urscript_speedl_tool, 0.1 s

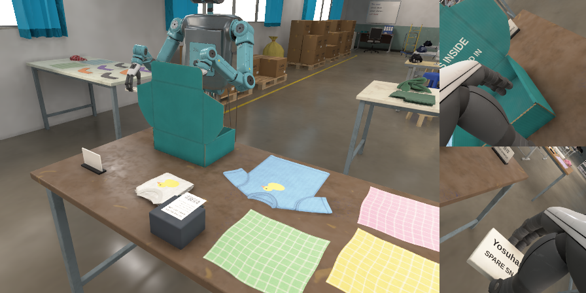R -481 423 1709, 0 100 0, -36 0 -93, 55, tips 15 12 124, 21 82 126, 5 82 126. L -121 398 1474, 0 100 0, 55 0 83, 96, tips 15 12 123, 21 -106 124, 4 -106 125. Base. Camera 1395, 1 42 91, 100 -3 0

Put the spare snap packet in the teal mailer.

speedl(in_tool([0.000, 0.000, 0.000, 0.00, 0.00, 0.00]), a=5) # right
rq_move(149) # right
set_thumb([0.000, 0.000, 0.000]) # right
set_index([0.000, 0.000, 0.000]) # right
set_middle([0.000, 0.000, 0.000]) # right
speedl(in_tool([0.000, 0.000, 0.000, 0.00, 0.00, 0.00]), a=5) # left
rq_move(0) # left
set_thumb([0.000, 0.000, 0.000]) # left
set_index([0.000, 0.000, 0.000]) # left
set_middle([0.000, 0.000, 0.000]) # left
set_base([0.000, 0.207, 0.00])
